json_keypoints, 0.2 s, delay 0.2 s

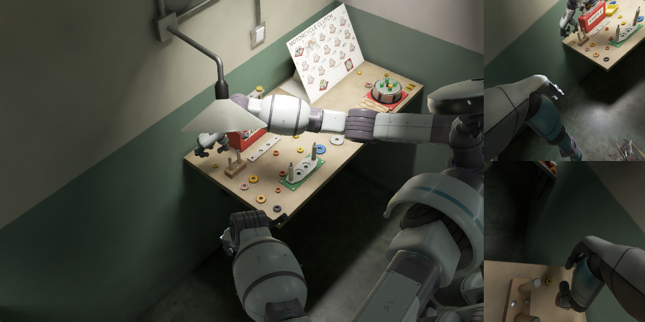R 945 117 74, 16 -14 -98, 53 84 -3, 17, tips 24 32 133, 26 84 135, 9 55 92. L 443 450 234, -25 4 -97, -95 17 25, 119, tips 22 14 152, 30 -130 154, 6 -130 154. Base. Camera -94 939 1428, 50 -47 -73, -73 -68 -6
{"right": {"points": [924.9, 133.4, 190.8, 934.7, 101.0, 74.2, 954.5, 132.4, 73.1], "thumb": [23.8, 31.9, 133.0], "index": [25.7, 84.5, 135.4], "middle": [8.9, 54.5, 92.3]}, "left": {"points": [472.2, 444.3, 350.5, 376.5, 461.7, 251.8, 508.9, 437.7, 216.9], "thumb": [21.5, 13.6, 151.9], "index": [29.9, -129.7, 153.6], "middle": [5.8, -130.2, 154.5]}, "base": [0.0, 0.0, 0.000]}

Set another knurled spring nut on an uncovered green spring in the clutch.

{"right": {"points": [926.5, 132.6, 154.6, 935.1, 100.6, 37.8, 955.2, 131.7, 36.7], "thumb": [23.7, 32.1, 133.0], "index": [24.9, 84.4, 135.3], "middle": [8.9, 54.5, 92.4]}, "base": [0.1, 0.0, 0.000]}
